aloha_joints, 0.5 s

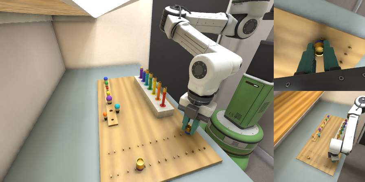R joints 11 95 -108 109 89 -71 68, 762 287 960, 0 0 -100, -50 87 0, 20. Torso joints 467. Camera 1030 531 1293, -24 -83 -51, -96 28 1
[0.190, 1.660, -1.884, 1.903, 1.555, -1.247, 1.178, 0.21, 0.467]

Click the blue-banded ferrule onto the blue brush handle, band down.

[0.450, 1.795, -1.782, 2.140, 1.652, -1.276, 1.132, 0.00, 0.467]
